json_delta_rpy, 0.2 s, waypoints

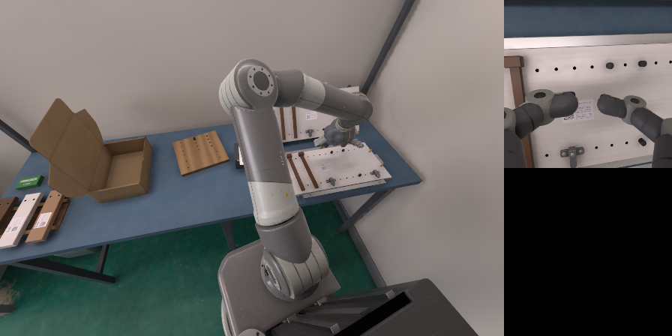R 432 -440 121, 27 -23 -94, -30 -94 15, 19, tips 0 -23 158, 30 124 157, 0 20 160, -30 125 157. Base. Head -23 53. Camera 9 128 747, 56 -24 -79, -39 -92 0

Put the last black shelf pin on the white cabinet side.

{"arm": {"position": {"x": -8.7, "y": 65.6, "z": 50.0}, "rotation": {"roll": -8.1, "pitch": -6.6, "yaw": 13.7}, "thumb": {"thumb_x": 0.0, "thumb_y": -0.7, "thumb_z": -0.4}, "index": {"index_x": 0.0, "index_y": -0.3, "index_z": 0.0}, "middle": {"middle_x": 0.0, "middle_y": 0.1, "middle_z": -0.1}, "ring": {"ring_x": 0.0, "ring_y": -0.1, "ring_z": 0.1}}, "base": {"forward": -0.1, "left": 0.0, "turn_left": 0.0}, "head": {"pan": 0.1, "tilt": 0.0}}
